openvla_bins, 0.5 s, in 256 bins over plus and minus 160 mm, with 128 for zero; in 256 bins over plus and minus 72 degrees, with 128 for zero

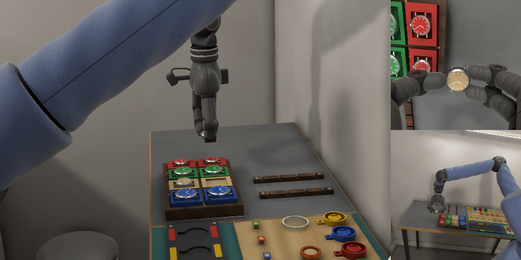R 28 15 1459, 5 94 33, -8 -33 94, 23, tips 0 -23 158, 15 23 160, -15 23 159. Base. Camera 550, -5 -95 -32

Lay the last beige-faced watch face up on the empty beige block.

137 165 26 128 129 128 14 128 128 128 128 128 128 128 128 128 128 128 128
